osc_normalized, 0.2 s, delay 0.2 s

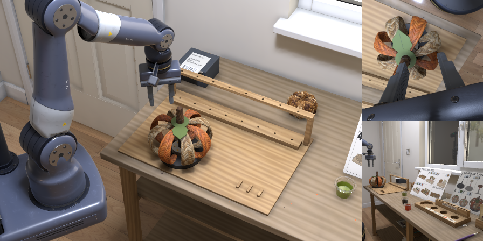R 404 97 1013, 1 0 -100, -96 28 0, 45. Base. Camera -55 -1100 2115, 29 67 -68, 91 -41 -2

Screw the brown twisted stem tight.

[-0.001, -0.005, 0.000, 0.000, 0.000, 0.000, 0.19, 0.000, 0.000, 0.000]
